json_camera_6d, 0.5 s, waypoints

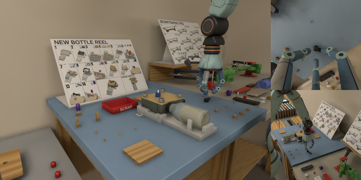R 302 1 717, 1 96 26, 60 -21 77, 33, tips 0 -24 146, 21 12 147, -21 12 147. Base. Camera 243, -1 -97 -26
{"arm": {"position": [0.302, 0.001, 0.717], "rotation": [-0.800, -0.153, 0.581, 0.601, -0.214, 0.770], "gripper": 0.033, "thumb": [0.000, -0.024, 0.146], "index": [0.021, 0.012, 0.147], "middle": [-0.021, 0.012, 0.147]}, "base": [0.000, 0.000, 0.000]}

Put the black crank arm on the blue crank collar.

{"arm": {"position": [0.303, 0.036, 0.726], "rotation": [-0.803, -0.153, 0.577, 0.597, -0.221, 0.772], "gripper": 0.033, "thumb": [0.000, -0.024, 0.146], "index": [0.021, 0.012, 0.147], "middle": [-0.021, 0.012, 0.147]}, "base": [0.000, 0.000, 0.000]}
